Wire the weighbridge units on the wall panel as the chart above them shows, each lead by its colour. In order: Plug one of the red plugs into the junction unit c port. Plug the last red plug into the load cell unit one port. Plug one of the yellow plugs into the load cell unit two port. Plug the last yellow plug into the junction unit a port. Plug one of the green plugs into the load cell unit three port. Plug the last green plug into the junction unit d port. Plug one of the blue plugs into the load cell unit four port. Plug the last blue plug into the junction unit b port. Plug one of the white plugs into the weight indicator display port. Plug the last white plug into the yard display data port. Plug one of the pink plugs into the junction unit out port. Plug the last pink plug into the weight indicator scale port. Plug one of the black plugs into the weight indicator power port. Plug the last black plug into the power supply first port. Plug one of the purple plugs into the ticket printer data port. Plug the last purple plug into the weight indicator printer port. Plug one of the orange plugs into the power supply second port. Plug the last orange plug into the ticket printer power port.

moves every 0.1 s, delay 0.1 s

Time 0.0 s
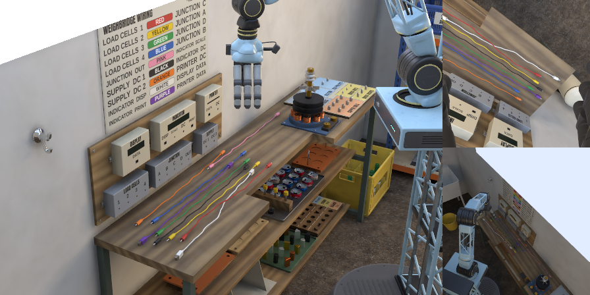C527 R521697722500600500502500400152t500408676i530590678m500590678r470590678e620578753

hold
B500500502
B500500509
B500500518
B500500529
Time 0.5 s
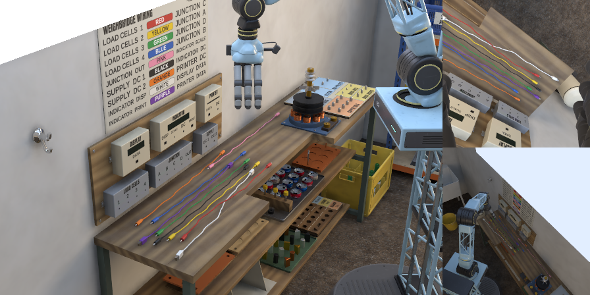C527 R521697720500600500503500400152t500408676i530590678m500590678r470590678e620578752

B500500538
R501500499 B500500546
R501500498 B500500553
B500500561
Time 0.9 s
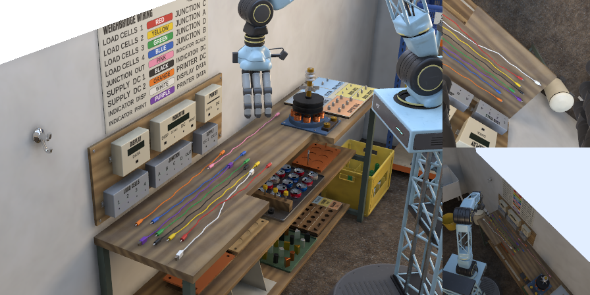C527 R527697702500600500514500401152t500408676i530590678m500590678r470590678e621578746

B500500568
B500500573
B500500577
B500500580
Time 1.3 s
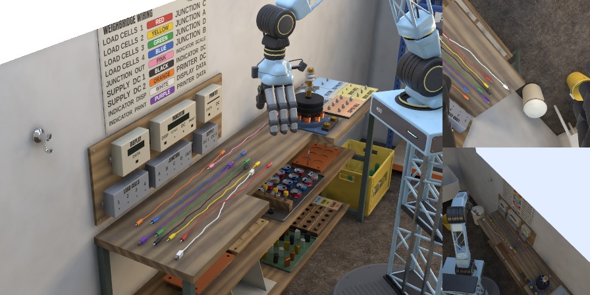C527 R540697673500600500533500406152t500408676i530590678m500590678r470590678e625578735

B500500582
R501500499 B500500583
B500500583
B500500582
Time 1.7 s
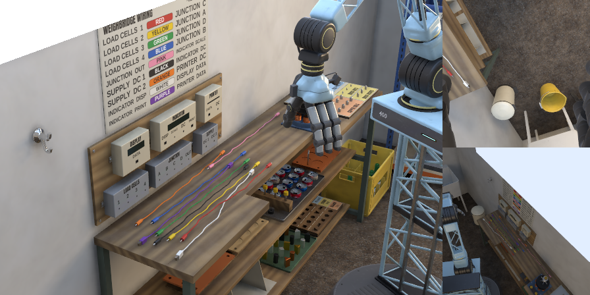C527 R564697642500600500554500416152t500408676i530590678m500590678r470590678e631578722

B500500580
R499499501 B500500576
B500500571
B500500565
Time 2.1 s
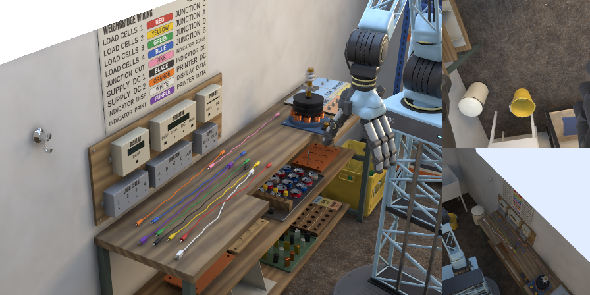C527 R592697618500600500571500429152t500408676i530590678m500590678r470590678e641578711

B500500559
B500500551
R499500501 B500500543
B500500534
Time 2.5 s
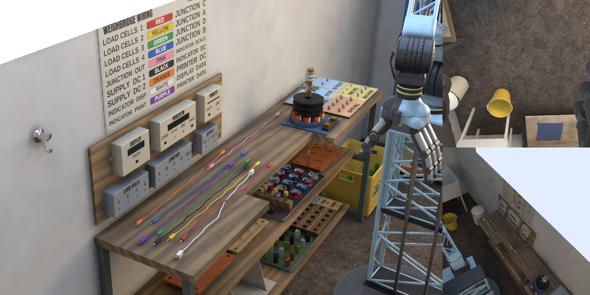C527 R616697605500600500581500442152t500408676i530590678m500590678r470590678e650578704

B500500526
B500500516
R498500501 B501500507
R498500501 B506500501
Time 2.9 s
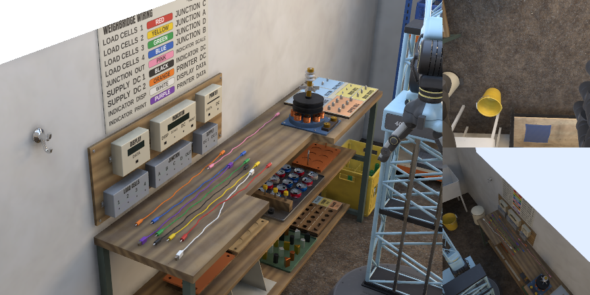C527 R626697601500600500585500447152t500408676i530590678m500590678r470590678e654578701

B516500499
B529500499
B540500499
B550500500
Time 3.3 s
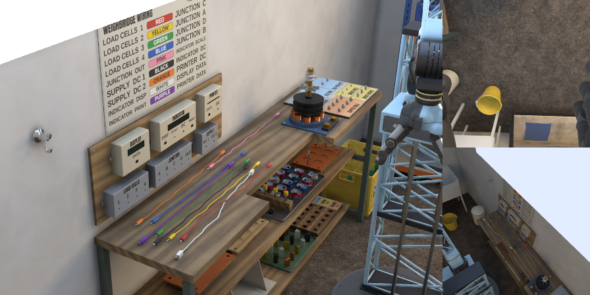C527 R621696595500600499585500447152t500408676i530590678m500590678r470590678e651577697

B558500500
B565500500
B569500500
B572500500
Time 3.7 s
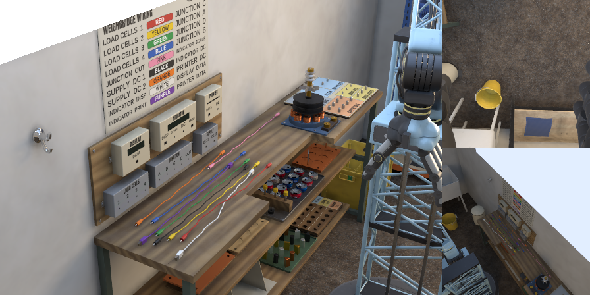C527 R609697575500600499585500447152t500408676i530590678m500590678r470590678e639577678

B572500500
B571500500
B567500500
B561500500
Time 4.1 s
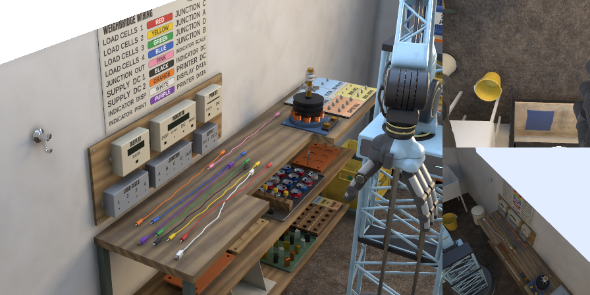C527 R593697550500600500585500447152t500408676i530590678m500590678r470590678e624578653

B553500500
B544500500
B534500500
B522500500
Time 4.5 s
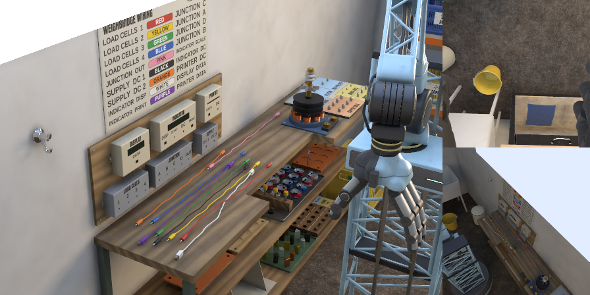C527 R582697533500600500585500447152t500408676i530590678m500590678r470590678e612578634

B510500500
B502500496
B500500489
B500500479
